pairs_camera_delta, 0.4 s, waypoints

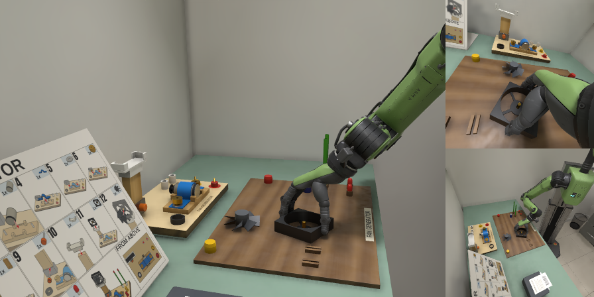R 176 160 900, -13 99 4, -74 -13 67, 86, tips 16 -4 125, 21 97 125, 4 98 125, -12 98 122. Base. Camera 428, -3 -96 -27

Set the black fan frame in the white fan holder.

position x=-7 y=-15 z=-3 rotation rx=+0.3 ry=-0.1 rz=+0.7 grip=-15 thumb thumb_x=+1 thumb_y=+38 thumb_z=-1 index index_x=-1 index_y=-23 index_z=+1 middle middle_x=+0 middle_y=-13 middle_z=+0 ring ring_x=+0 ring_y=-6 ring_z=+1 | base forward=+0 left=+0 turn_left=+0.0
